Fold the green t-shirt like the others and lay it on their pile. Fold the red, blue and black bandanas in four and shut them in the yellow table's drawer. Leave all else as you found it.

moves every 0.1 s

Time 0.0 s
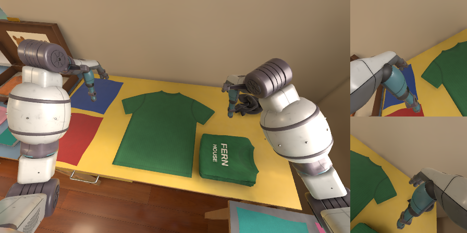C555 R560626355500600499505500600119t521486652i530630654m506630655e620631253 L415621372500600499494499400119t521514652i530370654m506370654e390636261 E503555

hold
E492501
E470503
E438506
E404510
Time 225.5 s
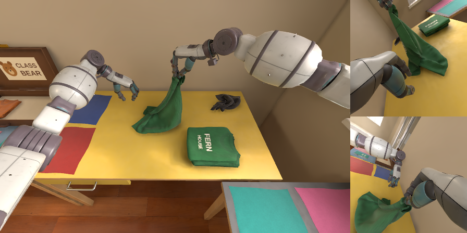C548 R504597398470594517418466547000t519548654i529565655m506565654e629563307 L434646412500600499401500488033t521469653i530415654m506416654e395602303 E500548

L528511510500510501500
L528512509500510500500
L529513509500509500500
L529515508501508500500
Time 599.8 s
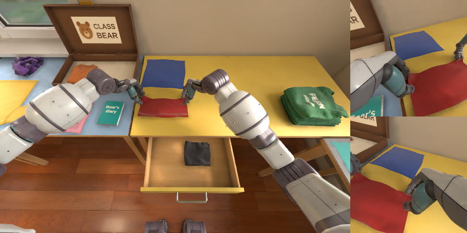C558 R516664377463592486496514599028t522534653i530582655m506582654e604636268 L454664376537592486497486401027t522466653i530418655m506419655e363606265 E500558

R500500503 L500500503
R500500502 L500500503
R500499503 L500500503
R500500503 L500500503
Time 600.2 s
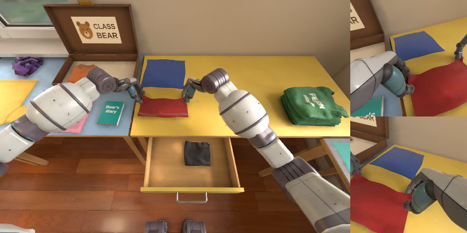C558 R516664378463592486496514599026t521535653i530581655m506582654e604635269 L454664378537592486497486401026t522465653i530419655m506419655e363606266 E500558

hold
L500500501
hold
hold
R501497514 L499497514
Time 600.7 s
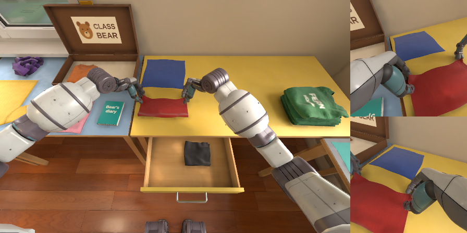C558 R516664378463592486496514599026t521535653i530581655m506582654e603635269 L454664378537592486497486401026t522465653i530419655m506419655e363606266 E500558

R502493527500499499500 L499493527500502501500
R503484527501497497500 L501484527502507504500
R504479515502495496500e505486520 L503479516503512507500
R504476505504494495500 L505476505504515507500
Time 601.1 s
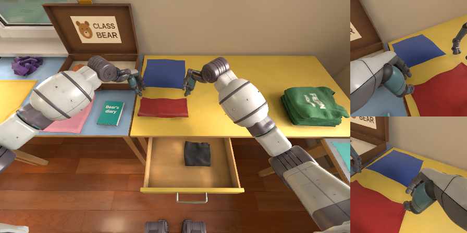C558 R517657386468594486492512599026t521535653i530581655m506582654e602631276 L454657386530594484486488402026t522465653i530419655m506419655e367604273 E500558

R505479501504494496500 L506479500505517506500
R505485501504494496500 L507484498505517504500
R505490502503494497500 L508489498504516503500
R503495501 L506495498502511501500
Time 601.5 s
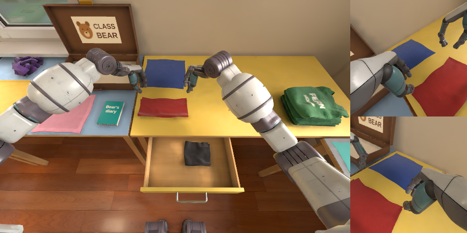C558 R519652388474596488484508598026t521535653i530581655m506582654e606627280 L457651386520597485465493407026t522465653i530419655m506419655e367600278 E500558

L502498499501505500500
hold
hold
hold
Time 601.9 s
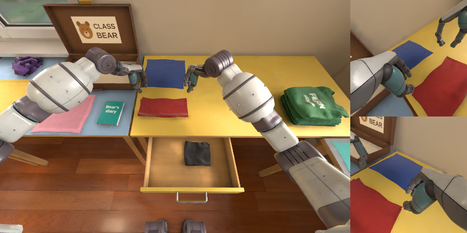C558 R519651387474596488484508598026t521535653i530581655m506582654e606627280 L457651386520597485463494407026t522465653i530419655m506419655e367600278 E500558

R502498501501498499500 L505497497502507501500t500503500i500497500m500496500e499495503
R505495501503495498500 L511493494503514502500t500507500i500493500m500493500
R507493501503494497500 L514491492504518502500t500510500i500490500m500490500
R507494500503494497500 L515493490504518502500t500511500i500489500m500489500
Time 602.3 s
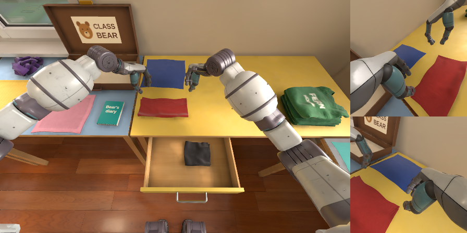C558 R521650388477597490478505597026t521535653i530581655m506582654e608625280 L460649384515598486446496416043t522473653i530410655m506410655e366598280 E500558

R506494500503494498500 L515495489504518502500t500511500i500489500m500489500
R506495500503494498500 L515495489504517502500t500511500i500490500m500489500
R507496500503494497500 L515496489504517502500t500509500i500492500m500492500
R508496500503494497500 L515496489505518502500
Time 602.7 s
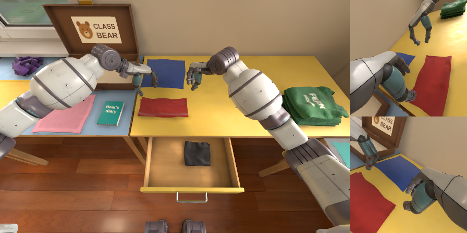C558 R524648388482598492470502595026t521535653i530581655m506582654e611623281 L466647379509599489428499431067t521486653i530398655m506398655e368598282 E500558

R508495500503494498500 L515498489504518502500
R508495501503494498500 L515499489504518501500
R508495501502495497500 L515501489503518501500
R508495501502495497500 L515502489503518500500
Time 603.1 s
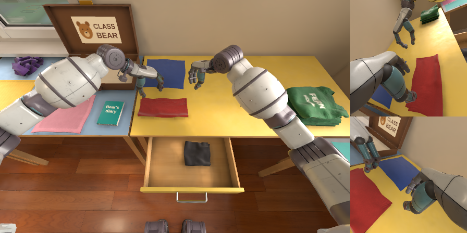C558 R528646388486599495463500593026t521535653i530581655m506582654e615621281 L472647375505600493412501452070t521487653i530397655m506397655e370598284 E500558

R509495501502495498500 L515503489502518500500e507499508
R510496501502495498500 L515505489503518500500
R511496501501495497500 L516505488503518501500
R510497501501495497500 L516507487503518501500
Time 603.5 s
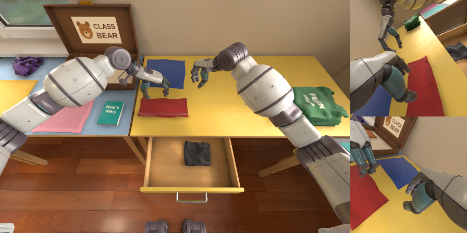C558 R532644389490599496456499590026t521535653i530581655m506582654e618618281 L479649370503600497403502476070t521487653i530397655m506397655e373598287 E500558

R510497502501495498500 L516508488503518501500
R510497502502495498500 L516509488502517500500
R509497501502496498500 L513508490501514500500
R506498500501497499500 L509505493501509500500
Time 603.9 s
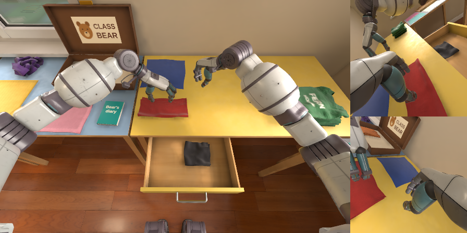C558 R536643389493600498450498587026t521535653i530581655m506582654e620616281 L484652366502600500400502497070t521487653i530397655m506397655e377601290 E500558

hold
L501501499500501500500
L500500500
hold
hold
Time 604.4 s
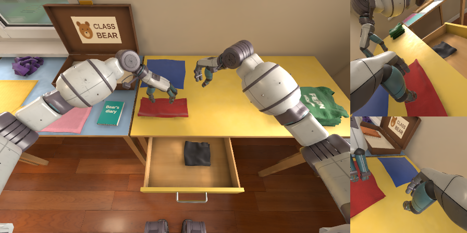C558 R536643389493600498450498586026t521535653i530581655m506582654e621616281 L485652366502600500400502499070t521487653i530397655m506397655e378601290 E500558

L500509500
L501518500
L501524500
L501522501
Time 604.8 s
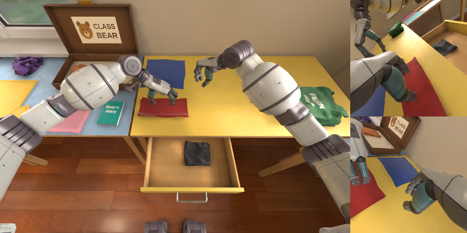C558 R536643389493600498450498586026t521535653i530581655m506582654e621616281 L485659366502600500400502499070t521487653i530397655m506397655e380603289 E500558

L500522501
L500521500
L500517500
L501511500e501501500
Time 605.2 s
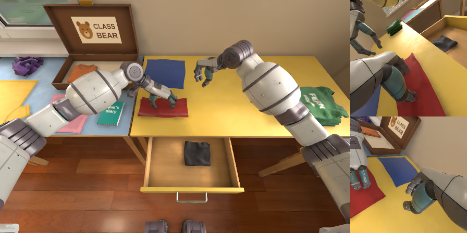C558 R536643389493600498450498586026t521535653i530581655m506582654e621616281 L485667366502600500400502499070t521487653i530397655m506397655e381606288 E500558

hold
L500503500
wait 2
Lt500496500i500502500m500502500
Lt500493500i500505500m500505500
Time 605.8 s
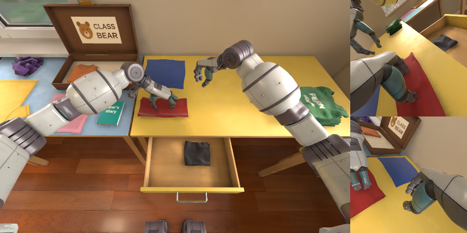C558 R536643390493600498450498586026t521535653i530581655m506582654e621616281 L485667366501600500400501499070t521488653i530397655m506397655e381606289 E500558

Lm500505500
L500502500i500505500m500505500
Lt500495500i500505500m500505500
Li500505500m500505500
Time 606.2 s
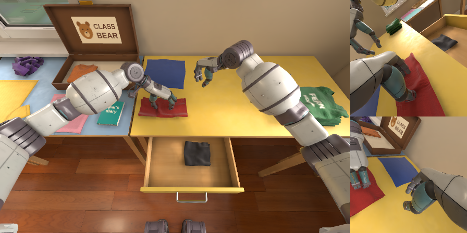C558 R536643390493600498450498586026t521535653i530581655m506582654e621616281 L485667366501600500400501499059t521484653i530404655m506404655e381606289 E500558

Lt500495500i500505500m500505500
Li500505500m500505500
Lt500495500i500505500m500505500
Lt500495500i500505500m500505500
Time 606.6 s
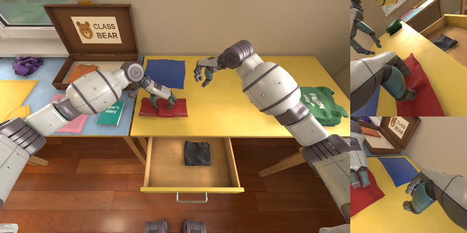C558 R536643390493600498450498586026t521535653i530581655m506582654e621616281 L485667366501600500400501499051t521481653i529410655m506410655e381606289 E500558

Lt500495500i500505500m500506500
Lt501495500i500505500m500506500
Lt501494500i500505500m500506500
Li500505500m500506500
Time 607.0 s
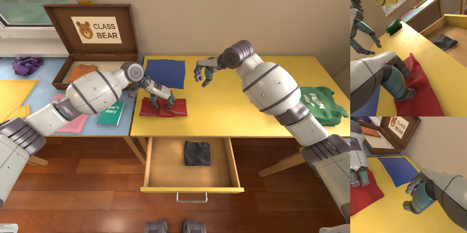C558 R536643390493600498450498586026t521535653i530581655m506582654e621616281 L485667366501600500400501499041t521478653i529417655m506417655e381606289 E500558

Lt500494500i500506500m500506500
Lt500494500i500506500m500506500
Lt500494500i500506500m500506500
Lt500493500i500506500m500506500
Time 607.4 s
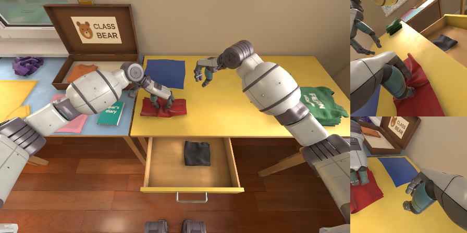C558 R536643390493600498450498586026t521535653i530581655m506582654e621616281 L485667366501600500400501499029t521474653i529424655m506425655e381606289 E500558

Lt501493500i500506500m500506500
Lt501493500i500506500m500506500
Lt501492500i500506500m500506500
Lt500492500i500507500m500506500
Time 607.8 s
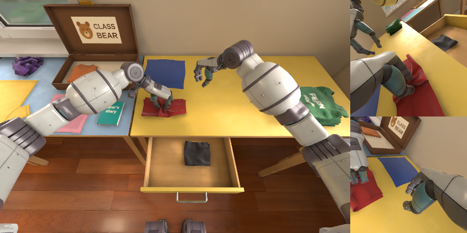C558 R536643390493600498450498586026t521535653i530581655m506582654e621616281 L485667366501600500400501499015t521467654i529431655m506433655e381606289 E500558

Lt500492499i500507499m500506499
Lt500492499i500507498m500505499
Lt500492500i500505499
hold
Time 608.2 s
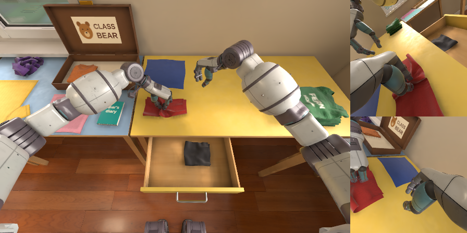C558 R536643390493600498450498586026t521535653i530581655m506582654e621616281 L485667366501600500400501499001t521460653i529438654m506439654e381606289 E500558

Lt500493500
Lt501491497i500505498m500502499
Lt502478493i499513495m501507497
Lt504467487i499521491m501510495
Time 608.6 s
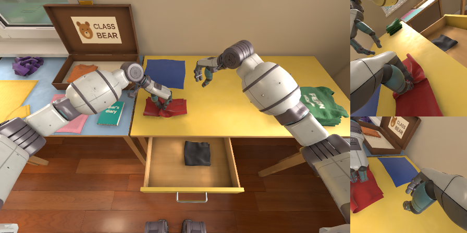C558 R536643390493600498450498586026t521535653i530581655m506582654e621616281 L485667366501600500400501499000t521457654i529438655m506440654e381606289 E500558

Lt505464485i499524489m501510495
hold
hold
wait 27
L500493500
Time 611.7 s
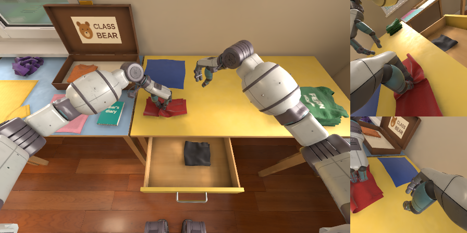C558 R536643390493600498450498586026t521535653i530581655m506582654e621616281 L485667366502600500400502499000t521457654i529439654m506443653e381606289 E500558

L500483500
L500474500
L500473499t504464485
L500474500
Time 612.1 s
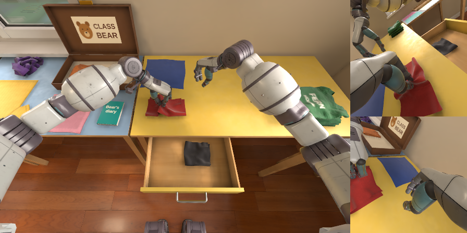C558 R536643390493600498450498586026t521535653i530581655m506582654e621615281 L485658366502600500400502499000t521457654i529439654m506443653e379603289 E500558

L500475500
L500474500
L500475500
L500474500
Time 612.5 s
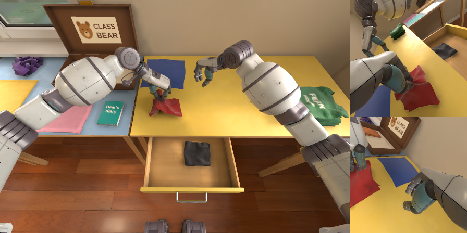C558 R536643389493600498450498586026t521535653i530581655m506582654e621616281 L485648366502600500400502499000t521457654i529439654m506443653e378600291 E500558

L500475500e496488506
L500474500
L500475500
L500474500
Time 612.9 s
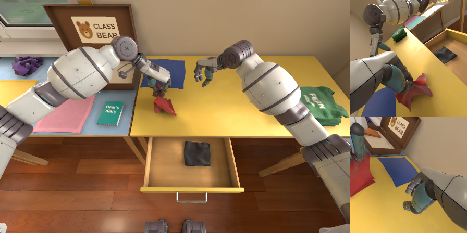C558 R536643389493600498450498586026t521535653i530581655m506582654e621615281 L485637366502600500400502499000t521457654i529439654m506443653e377595293 E500558

L500476500
R500500500 L500481500
L500487500
L500494500
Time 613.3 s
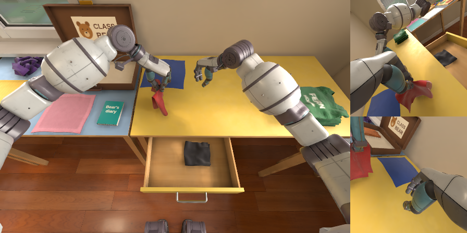C558 R536643390493600498450498586026t521535653i530581655m506582654e621615281 L485630366502600500400502499000t521457654i529439654m506443653e376592295 E500558

hold
hold
hold
hold
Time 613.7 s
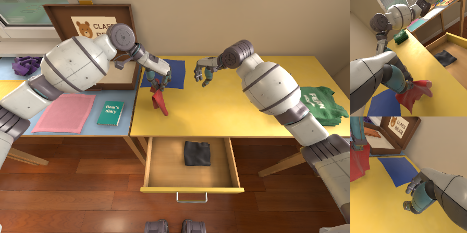C558 R536643389493600498450498586026t521535653i530581655m506582654e621615281 L485629366502600500400502499000t521457654i529439654m506443653e376592295 E500558

hold
hold
hold
hold
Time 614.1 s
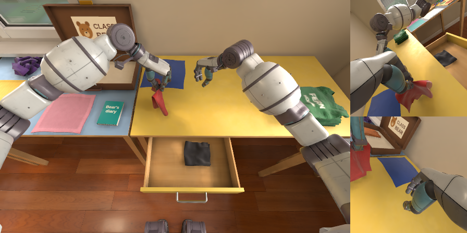C558 R536643389493600498450498586026t521535653i530581655m506582654e621615281 L485629366502600500400502499000t521457654i529439654m506443653e376592295 E500558

hold
hold
hold
hold
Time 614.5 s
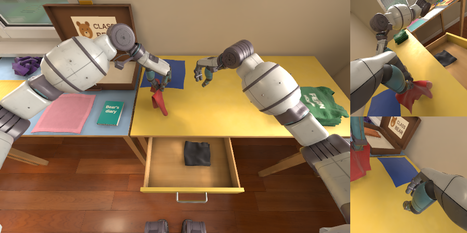C558 R536643389493600498450498586026t521535653i530581655m506582654e621615281 L485629366502600500400502499000t521457654i529439654m506443653e376592295 E500558

L500490490
L501481480
L502482471
L502492467
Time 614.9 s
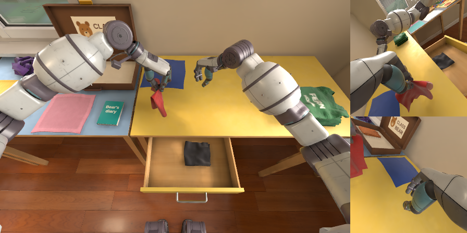C558 R536643390493600498450498586026t521535653i530581655m506582654e621615281 L486624359502600500400502499000t521457654i529439654m506443653e373591293 E500558

L502499465e485498487
L502500465500501500500
L501500465
L501500465
